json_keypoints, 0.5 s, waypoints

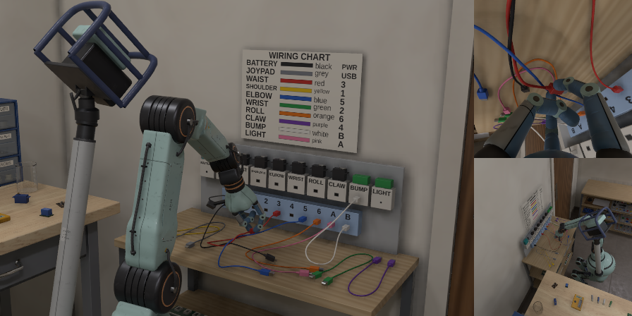R 455 4 73, 35 -18 -92, 92 -9 37, 18, tips 0 28 100, 12 3 143, -11 3 142. Base. Camera -942 -800 652, 83 51 -22, 53 -85 1
{"arm": {"points": [412.2, 25.0, 183.6, 436.7, 5.4, 66.2, 472.3, 1.9, 80.5], "thumb": [0.0, 28.2, 100.2], "index": [11.7, 2.7, 142.6], "middle": [-11.3, 2.5, 142.0]}, "base": [0.0, 0.0, 0.000]}

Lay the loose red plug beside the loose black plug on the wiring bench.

{"arm": {"points": [425.7, 41.0, 178.3, 436.1, -5.7, 67.6, 457.2, -12.9, 75.1], "thumb": [0.0, 28.1, 100.2], "index": [-7.8, 1.0, 131.8], "middle": [8.4, 1.1, 131.2]}, "base": [0.2, 0.0, 0.000]}
